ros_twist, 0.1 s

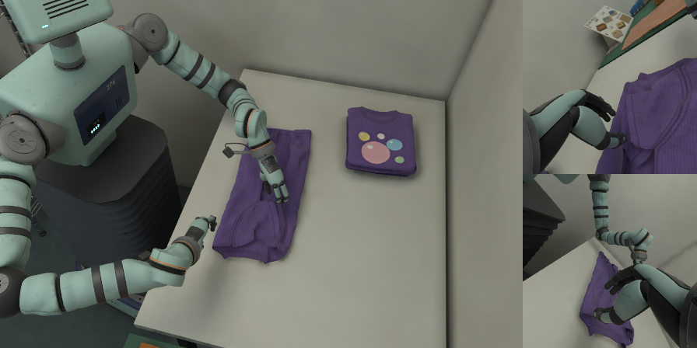R 461 -136 88, -2 35 -94, -6 94 35, 35, tips 12 15 104, 18 63 105, 3 64 105. L 552 60 67, 12 -6 -99, -87 47 -14, 32, tips 12 -17 105, 18 -62 105, 3 -61 105. Base. Camera 820 -559 1018, -27 55 -79, 90 44 0

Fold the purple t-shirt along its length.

right_twist: {linear: {x: 0.005, y: -0.029, z: -0.008}, angular: {x: 0.02, y: -0.04, z: -0.04}}
right_gripper: {position: 0.036}
right_thumb: {thumb_x: 0.000, thumb_y: 0.000, thumb_z: 0.000}
right_index: {index_x: 0.000, index_y: 0.000, index_z: 0.000}
right_middle: {middle_x: 0.000, middle_y: 0.000, middle_z: 0.000}
left_twist: {linear: {x: 0.026, y: -0.071, z: -0.003}, angular: {x: 0.04, y: 0.03, z: -0.21}}
left_gripper: {position: 0.033}
left_thumb: {thumb_x: 0.000, thumb_y: 0.000, thumb_z: 0.000}
left_index: {index_x: 0.000, index_y: 0.000, index_z: 0.000}
left_middle: {middle_x: 0.010, middle_y: -0.009, middle_z: 0.000}
cmd_vel: {linear: {x: 0.000, y: 0.000}, angular: {z: 0.00}}
